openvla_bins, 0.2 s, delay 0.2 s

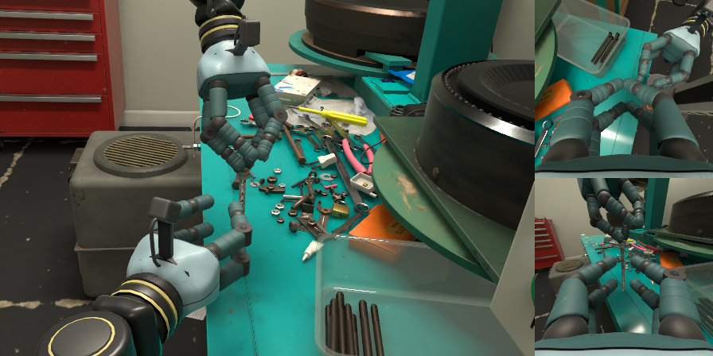R -53 48 547, 33 -43 84, 94 21 -27, 17, tips 19 -17 131, 19 17 131, -19 16 131, -19 -17 131. L -20 -27 579, 22 96 -19, -92 14 -36, 0, tips 19 5 131, 19 -8 131, -19 -2 128, -19 10 131. Camera 398, 6 -88 -47

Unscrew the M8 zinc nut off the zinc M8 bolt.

148 101 178 128 128 128 40 128 128 128 128 128 128 128 128 128 128 128 128 128 128 128 128 128 128 0 128 128 128 128 128 128 128 128 128 128 128 128
